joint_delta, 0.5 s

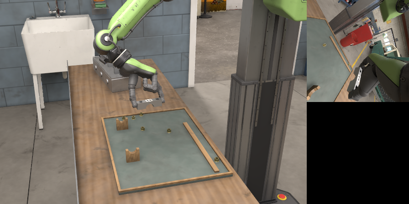R joints -62 93 43 87 -3, 262 -623 1083, 50 5 -87, -11 99 0, 51, tips 15 3 125, 15 94 126, 6 46 63, -10 43 56. Torso joints 883. Base. Camera 1251 -851 1562, -88 22 -43, 25 97 -1

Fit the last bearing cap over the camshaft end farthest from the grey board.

R500499498503499484t501513500i501488501m500500500r500500500 B477500501
